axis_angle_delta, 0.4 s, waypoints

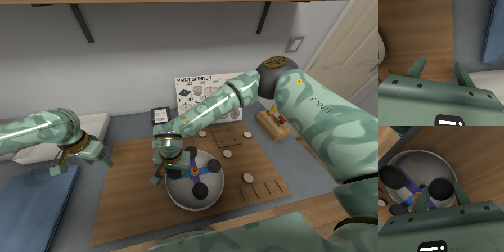R 332 -3 135, -1 0 -100, 34 94 0, 56. L 408 264 168, 0 0 -100, 35 94 0, 70. Base. Head -12 47. Camera 128 -16 604, 67 -14 -73, -20 -98 0

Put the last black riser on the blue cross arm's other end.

right position: 0.0 0.0 -0.9; rotation: 0.41 -0.91 0.00 0.1; gripper: 4.3
left position: 0.0 0.0 0.0
base: 0.0 0.0 0.0
